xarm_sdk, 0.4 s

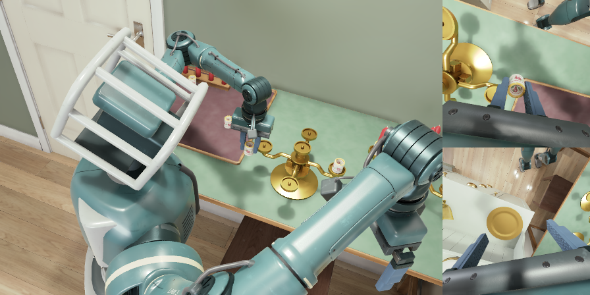R 372 -305 472, 0 0 -100, 0 100 0, 110. L 358 245 142, 0 1 -100, -86 51 0, 28. Base. Camera 58 -603 1040, 17 68 -71, 98 -20 4
right.set_servo_cartesian([371.8, -304.6, 472.5, -180.0, 0.0, 180.0])
right.set_gripper_position(850)
left.set_servo_cartesian([357.6, 244.6, 141.7, 179.9, 0.7, -120.8])
left.set_gripper_position(215)
base.move(0.0, 0.0, 0.0)

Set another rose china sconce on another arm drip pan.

right.set_servo_cartesian([371.6, -304.7, 472.7, -180.0, 0.0, 180.0])
left.set_servo_cartesian([408.7, 164.5, 171.6, 180.1, 0.6, -120.8])
left.set_gripper_position(185)
